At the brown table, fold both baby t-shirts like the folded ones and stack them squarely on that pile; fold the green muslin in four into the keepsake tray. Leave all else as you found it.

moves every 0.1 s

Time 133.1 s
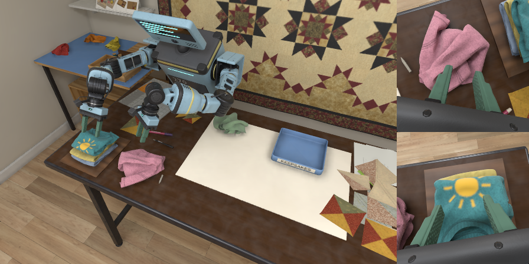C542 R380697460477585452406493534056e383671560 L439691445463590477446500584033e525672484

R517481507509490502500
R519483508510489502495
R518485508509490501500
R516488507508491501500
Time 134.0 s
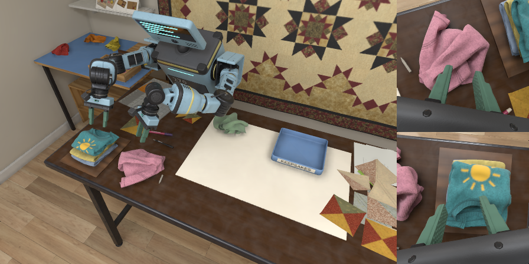C542 R389688464481591462402486515050e390663557 L439691445463590477446500584033e525672484

B500503500
B501509500
B503516499
B504522499
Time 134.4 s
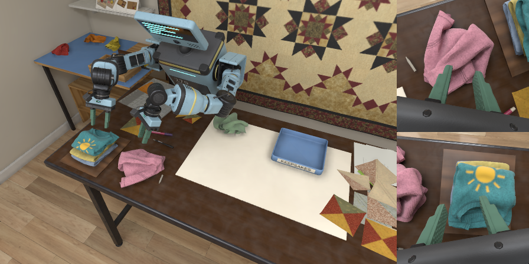C542 R392688461481591462402486515050e393663555 L442691442463590477446500584033e527672482

L501501499 B504527499
B504530499
B505533498
B505534498
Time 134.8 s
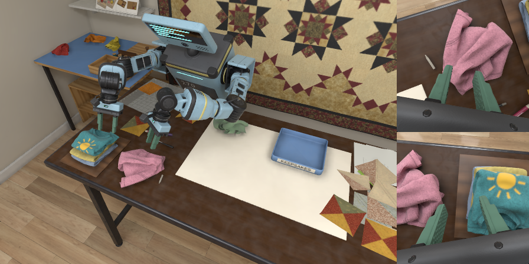C542 R403688453481591462402486515050e403663547 L453691434463590477447500585033e537673474

B505533498
B505532499
B505529499
B504525499
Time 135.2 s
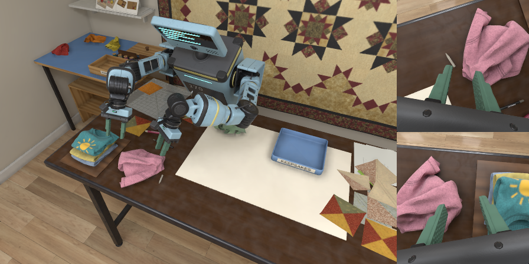C542 R413688445481591463402486516050e414663539 L463691425463590477447499585033e548673465

B503521499
B502516499
B501509499
hold
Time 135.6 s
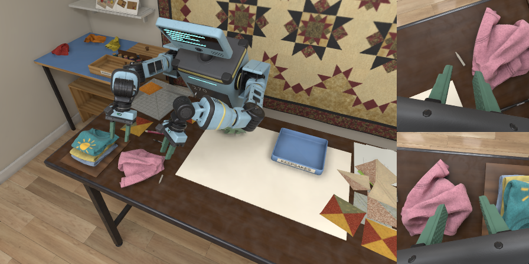C542 R418688441481591463402486516050e420663534 L468691422463590478447499585033e553673460

hold
hold
hold
hold
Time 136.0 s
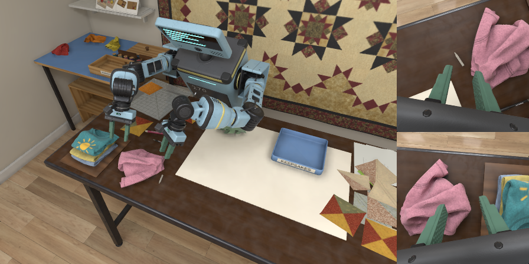C542 R417688442481591463402486516050e420663535 L467691422463590477447499585033e553673460

hold
hold
R502500502501496499500 L496500500
R505500504503491498497 L493500501
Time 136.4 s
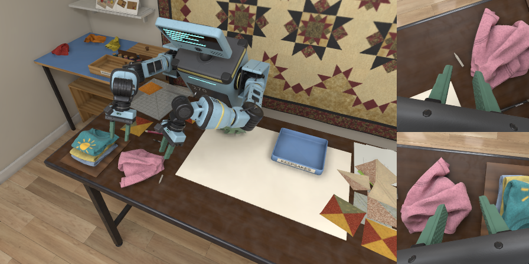C542 R418688442483591463402487512050e419663535 L466691422463590477447499585033e553672460

R506501505504488497500 L491501501499499501500
R507501506504487496500 L490501501
R508501506504487496500 L490502501
R508501506503486496500 L490501501500499501500
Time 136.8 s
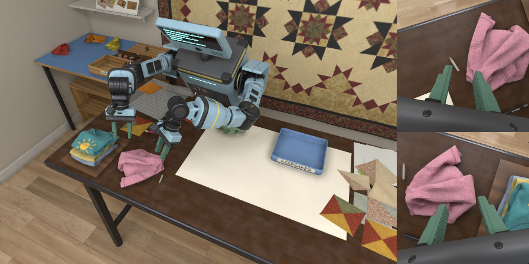C542 R421689445495594466401492491047e419664535 L462692423462590476446500584033e549672461

R509502506503484496500 L489502501
R509503507503484496496 L488503501499499501500
R510503507502484496500 L488504501
R510503507501483495495 L489504501499499501500
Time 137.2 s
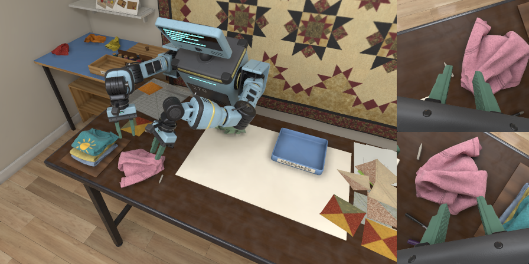C542 R425690448509595470406498467042e417665536 L457693423461589475445500584033e545672462

R510503506501483495500 L489504501
R511504506501483495500 L488505502499499501500
R511505505500483495500 L489506501
R511506505499483495497 L490506501500500501500
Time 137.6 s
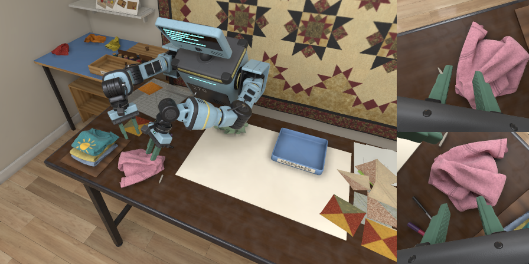C542 R430692450523594475418505443039e416668536 L452695423461588473444500583033e541673464

R511506505499483495500 L490506501500499502500
R510506504499484496500 L491507501
R511506503498485496500 L492508501
R511507503497485496500 L493507501
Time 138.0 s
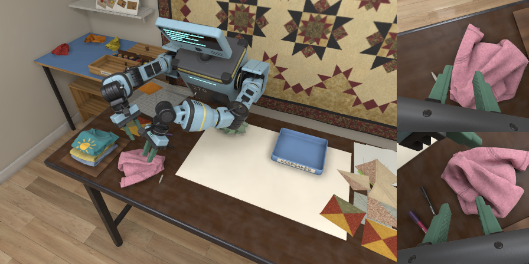C542 R435694452535592480434508425039e416671535 L448699424460587473443499582033e539674465

R510508502497486496500 L494507500499500501500
R509507501497487497497 L496508500
R510507501497487497500 L497508501
R510508501498488497500 L498508500500499500500
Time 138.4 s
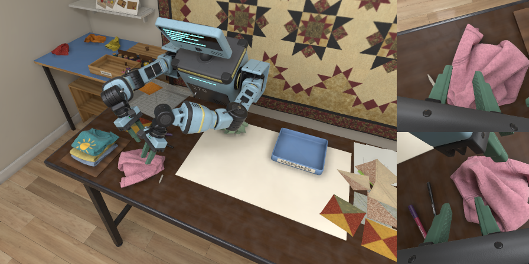C542 R439698453543589484452507413036e416674535 L446702424459587472443499582033e538676465

R509508500498489498500 L499508500
R509508499497489498500 L500508500
R509510499497490498500 L500509500
R508511498497491498500 L500510500
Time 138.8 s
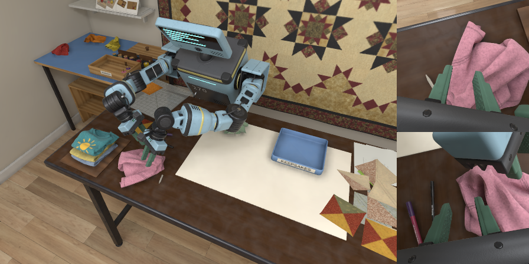C542 R443702453548587487466505406036e418677533 L446706424459587472443500582033e538678465

R508512498497492499500 L500510500
R508513498497493499497 L500510500
R508513498497493499497 L500510500
R507512498498494499500 L500510500
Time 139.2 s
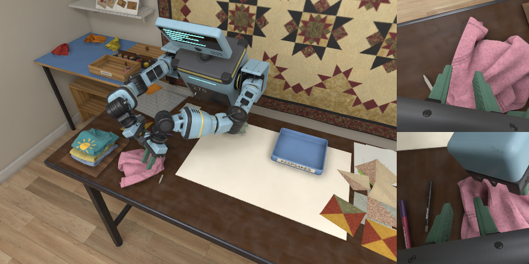C542 R447707452551586489477501403033e420680532 L446710424459587472443500582033e539681464

R506511498498495499500 L500510500
R505511498498495499500 L500509500
R505510498498496500500 L500508500
R504508498499497500500 L500507500
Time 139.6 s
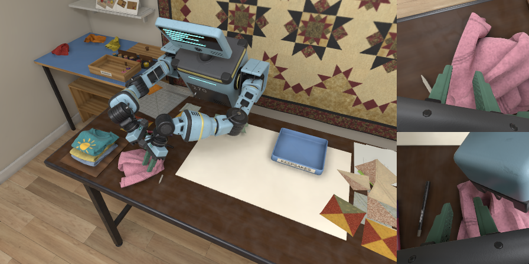C542 R449712451552585490484499401033e421683532 L446714424459587472443500582033e539683464

R503505498
R501502499
hold
hold
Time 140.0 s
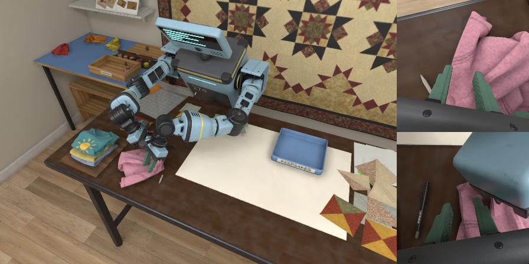C542 R449713451552585491485499401033e422683531 L446715424459587472443500582033e539684464

R500503500 L500502500
R501506500 L501504500
R501508500 L501506500500499500500
R501508500 L501507500
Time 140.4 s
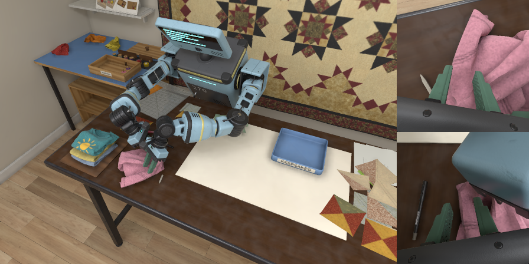C542 R450715451552585491485499401033e422684531 L446717424459587472442500582033e540684464

R502509500500500499500 L501507500500499500500
R502510499500500499497 L501507499500498500500
R502511499 L500507499500498500500
R502511500 L500507499
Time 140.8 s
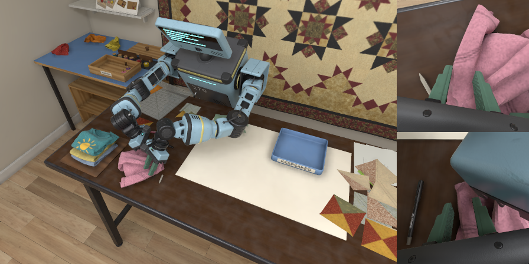C542 R450720451553584491484499401030e422687531 L447720423460587471440500580033e540686464

R502510500 L500507500500499500500
R502510500 L501506500500498500500
R502509500500499499500 L500505500
R502508500 L500503500
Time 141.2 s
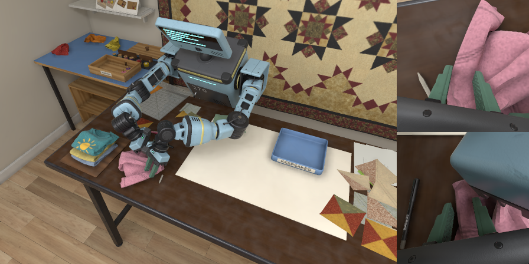C542 R451723450554584490485498401030e422689532 L447723423461587470439500579033e541688464

R502505500
hold
L500500500
L500501500
hold
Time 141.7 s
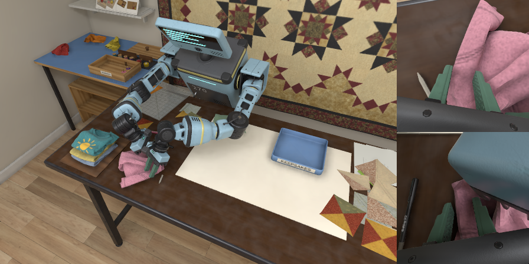C542 R451724451554584491485499401030e422690532 L447723423460587470439500579033e541688464

hold
L500501500500499500500
R500499500
L500501500
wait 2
R500499499499500501496 L499501501500500499494
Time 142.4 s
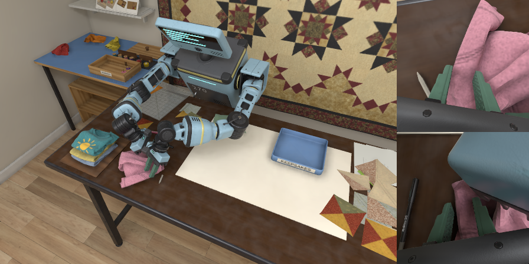C542 R451724451554584491485499401030e422690532 L447723423460587470439499579033e541688464

R500499499499500501491 L499501501500500499490
R500499499
R500499498500500500496 L499501502499500500490
L498501502
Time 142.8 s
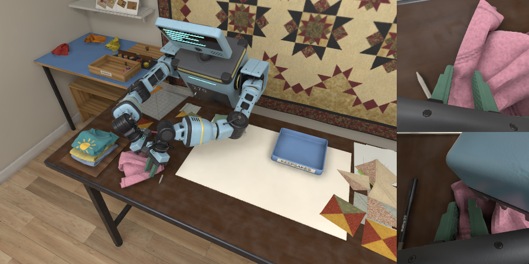C542 R451724450554584490484499401017e422690532 L447723424460587470439499579023e541688464

R501500498500499500495 L498501502500500499490
L498501502
R501500499500499501494 L498500503499500500490
R500500498500500501494 L497500504
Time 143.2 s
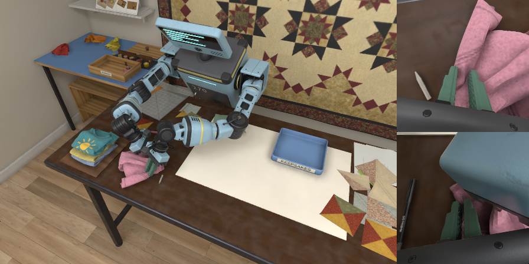C542 R451724450554583490484499401003e423689531 L447723424460587471438498579013e541688464

R500499497500499501495 L496501504499500499494
R501499497500499501500 L497501503499501499494
L498501503499501499494
hold
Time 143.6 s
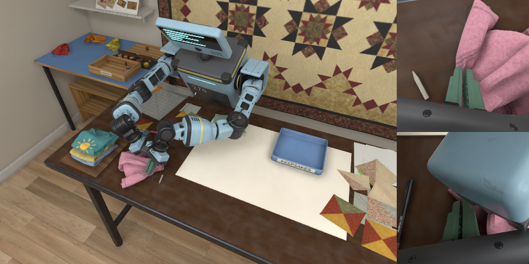C542 R450724449554583490484498401002e424689530 L446723425459587471439498579004e540688464

hold
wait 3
R501498501 L499500501
R500497502500499500500 L500498500
R499495503 L501496498
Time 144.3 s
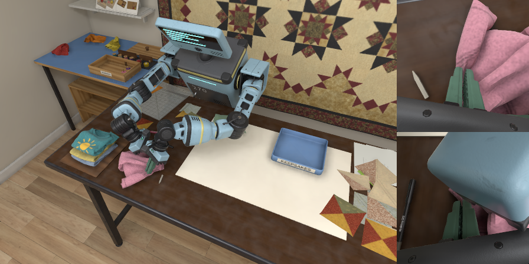C542 R450723449555583490484499401002e424689531 L446722425459587471439498579004e540688464

R497494503499500499500 L503495497499499499500
R497493503 L503494497499498499500
R496493504499501499500 L503492497500498499500
R496491505 L503491498500498500500
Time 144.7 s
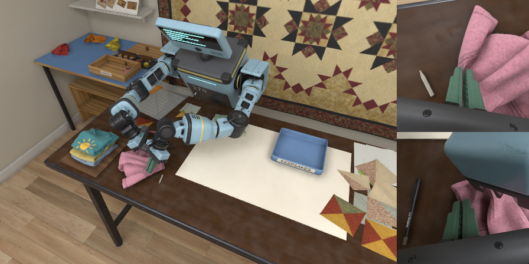C542 R449720451556582488484497401002e420689532 L447719424461587470437499578004e541686464

R495490505500501499500 L504490498500498500500
R495488504 L505488498501497500500
R495486504500501500500 L505486497501495500500
R495484505500502501500 L506485498501494500500
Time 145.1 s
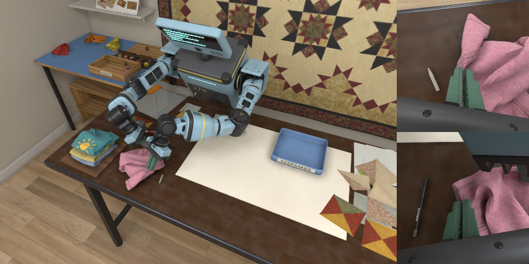C542 R447714452556582487482497402002e417687534 L450714423463587468433498574004e541684463

R494482506500503502500 L506484500502493499500
R494480505499503502500 L506481500502491499500
R493480505499502502500 L505481501502490499500
R492481505499502502500 L504481502502490500500
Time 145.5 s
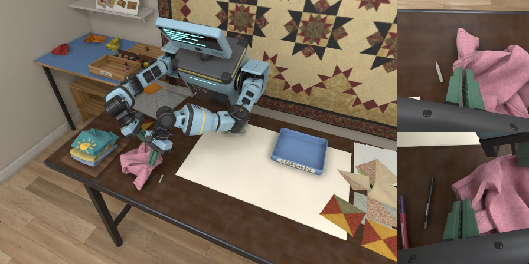C542 R444705455553583484478495403002e414684536 L452706423468588466423496564004e541679464

R491481505498503503500 L503482503502489501500
R490481506497504503500 L502481503502489501500
R489481506495504504500 L501481504502488501500
R488481505494505505500 L501481505502487502500
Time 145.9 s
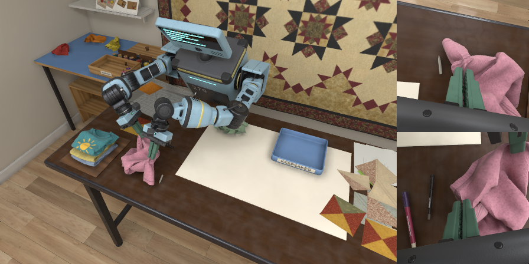C542 R439697457547585476473488405002e408681540 L453697425472589464413493549004e539674465

R488481505493506506500 L501482504501487502500
R488481505491506507500 L501481504501486503500
R488482505491505507500 L501481505501485504500
R488481505491505506500 L502481506501485504500
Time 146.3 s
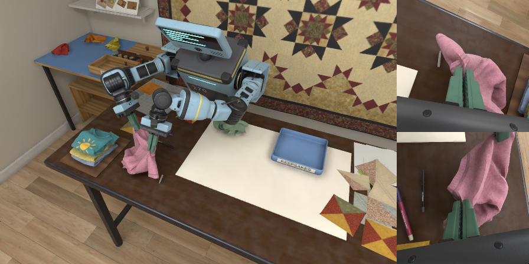C542 R434689459536585461467473410002e402678547 L453689427475588459405487529004e536669466

R489481504491506506500 L502481506502485504500
R491481504492506505500 L502481506502485505500
R492481503492505505500 L503481505501485506500
R494481502493505505500 L504481505501485507500
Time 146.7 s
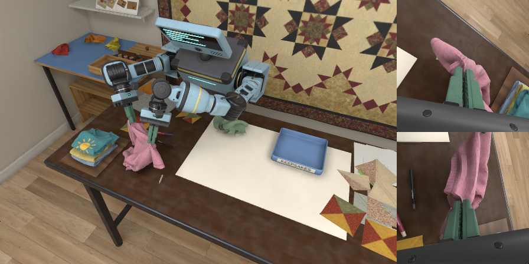C542 R430680461525581448462459417002e397676552 L454680429478587456403478506004e535665468

R495481501494505504500 L504480506501485508500
R495481501494505503500 L504480506500485509500
R495480501494505503500 L504481506499485510500
R496481501494504502500 L505481506499485510500
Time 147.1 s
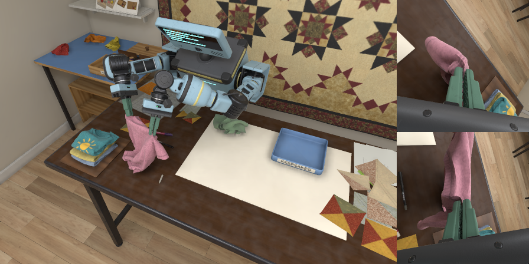C542 R428672461518577439458449424002e396672554 L456672432476583450408464484004e537662468

R497481501494504502500 L505481506499485511500
R497481501494504502500 L505481505499485511500
R497482500495504503500 L506482505500486511500
R497483500495504503500 L505482506500488511500
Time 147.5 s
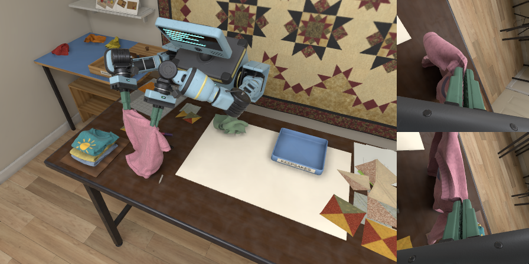C542 R427663461511572432456442431002e395669556 L458663435474578443421448466004e539660467

R498482500495503502500 L505483506499489510500
R499483501495503502500 L505483506499490509500
R500483501496503503500 L505483505499490509500
R501484501496502503500 L506484504499491508500e505489501
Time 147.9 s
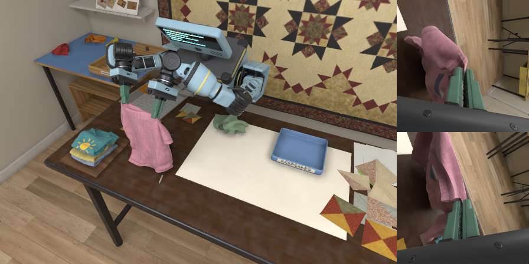C542 R426656461506567426456436438002e395666556 L460656438472573438436437456004e540658467

R502484500496502502500 L506484504499492508500e509486501
R502485500496503502500 L506485504500493508500e509491500
R503485500496503502500 L506486504500494507500
R503487500496502502500 L507486503499494507500
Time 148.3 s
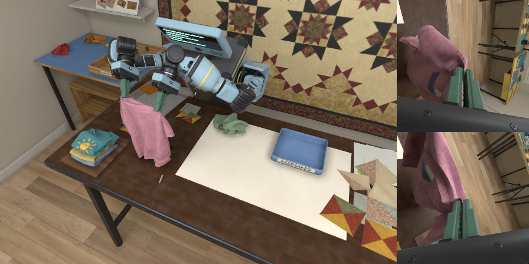C542 R428649461501563422455431443002e396663556 L463649439470569434448430451004e543654468

R503488501497501502500 L507487503499494507500
R504487501497501502500 L506487502499495506500
R504488500497502502500 L506488502499496505500
R504489500497502502500 L506489502500496505500
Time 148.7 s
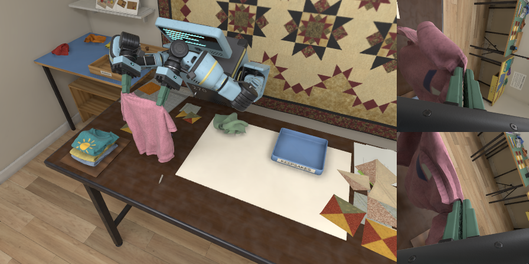C542 R429644462498559419456427448002e397660556 L466644441469565431459425448004e545652468

R504490500498501502500 L506490502500496505500
R503491500498501502500 L505491502499496505500
R503492500498501502500 L504492502499497504500
R502495500 L502495501
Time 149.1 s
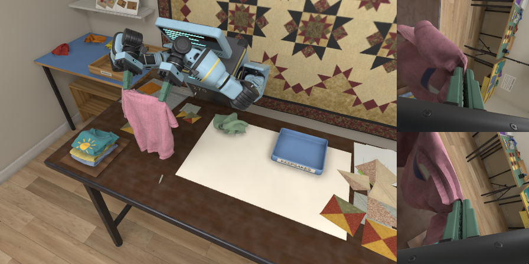C542 R431640462496557418457424450002e399658555 L468640442468562428466422447004e546651468

L501498500
hold
hold
hold
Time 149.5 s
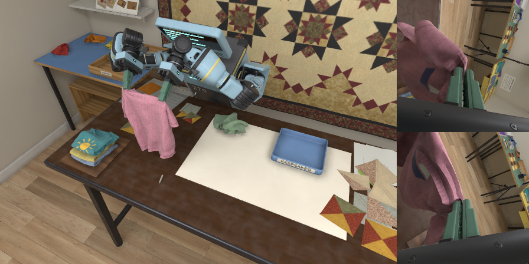C542 R431640462496557418457424450002e399657555 L468640442468562428466422447004e546651468

hold
R499501500
hold
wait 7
B500501500
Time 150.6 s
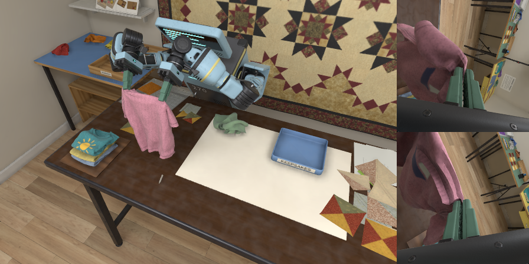C542 R431640462496557418457424450002e399657555 L468640442468562428466422447004e546651468

B499505501
B499509501
B499513501
B498517501
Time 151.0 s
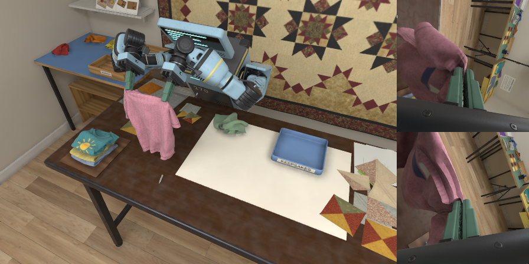C542 R434640460496557418458424450002e402657554 L471640440468562428466422447004e550651466

B498520502
B498523503
B497526503
B496529502
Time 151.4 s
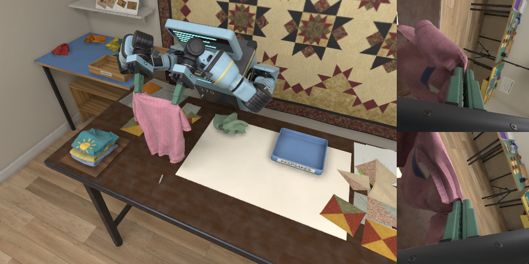C542 R444640455497557418458424450002e411657549 L481640436469562428467422447004e560651462

B496532503
B496534503
B496535504
R500500500 B497536504
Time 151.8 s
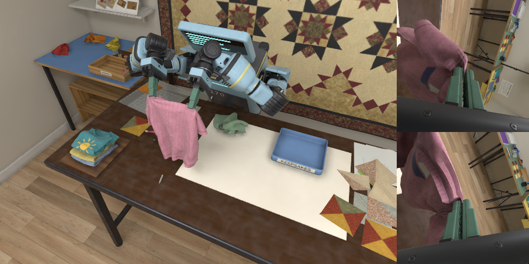C542 R460640448497557418458424449002e425657542 L497640429470562428467422446004e575651457

B496537504
B496537503
B496537503
B496537503
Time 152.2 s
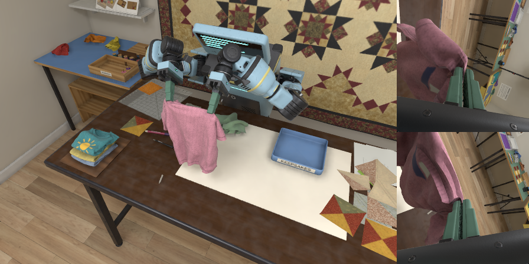C542 R476640441498557418459424449002e441657534 L514640422470562428468422446004e591651451

B496536504
B496535504
B496533503
B497531503
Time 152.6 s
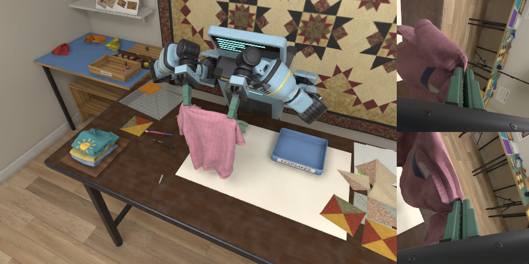C542 R492640434499557418460424448002e456657527 L530640416471562427469422446004e607651445

B497528503
B497526503
B497523502
B498520502
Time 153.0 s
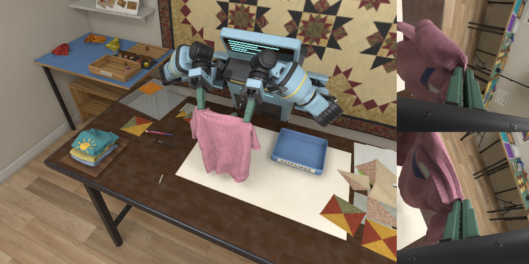C542 R504640429500557418460424448002e468657522 L542640411472562427469422446004e619651441

B498516501
B499512501
B499508501
hold
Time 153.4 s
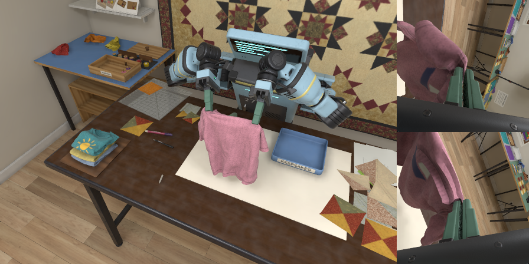C542 R510640427500557418460424448002e473657519 L548640409472562427469422445004e625651439

hold
hold
hold
hold
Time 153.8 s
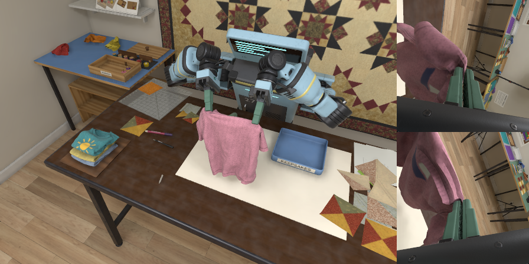C542 R510640427500557418460424448002e473657519 L548640409472562427469422445004e625651439

hold
hold
hold
hold
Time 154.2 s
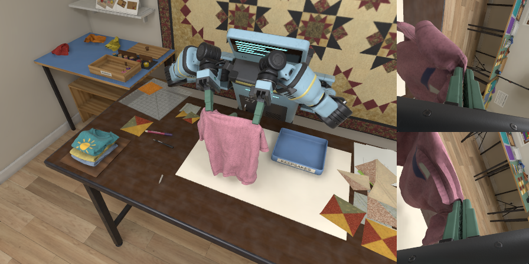C542 R510640427500557418460424448002e473657519 L548640409472562427469422445004e625651439

hold
hold
hold
hold
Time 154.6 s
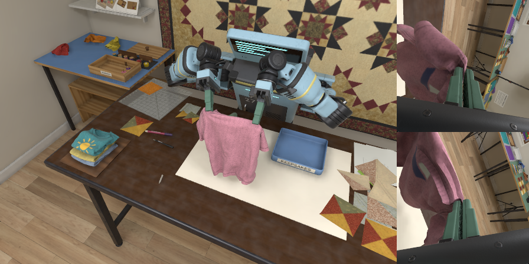C542 R510640427500557418460424448002e473657519 L548640409472562427469422445004e625651439

L500500500
R500500500
hold
hold
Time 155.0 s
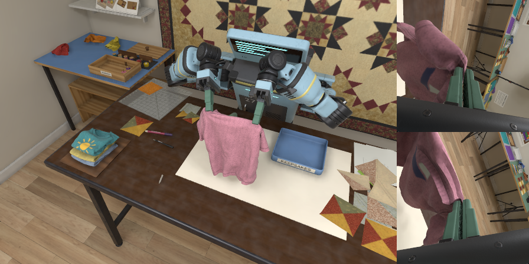C542 R510640427500557418460424448002e473657519 L548640409472562427469422445004e625651439

hold
hold
hold
hold
R496499495499501501500 L496499495499501501500
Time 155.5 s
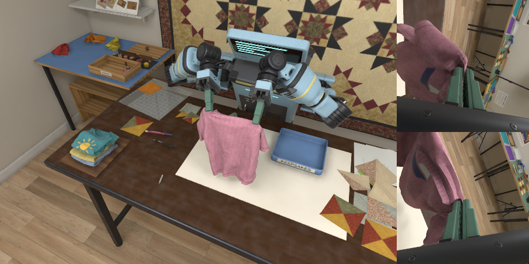C542 R510640427500557418460424448002e473657519 L548640409472562427469422445004e625651439

R493498491497501503500 L492498490498502502500
R491498488496501503500 L491499486498502502500
R490498486496502503500 L490499486497503502500
R489498485496502504500 L489499485496503502500
